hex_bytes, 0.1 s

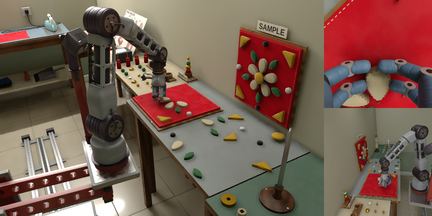R -48 724 1358, 0 100 0, 16 0 99, 9, tips 18 -17 127, 18 8 126, -18 25 131, -18 -26 131. Base. Camera 756, -3 50 87, 100 5 0

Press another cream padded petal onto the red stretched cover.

800800847800800800ECB800800800800800800800800800800800800800800800
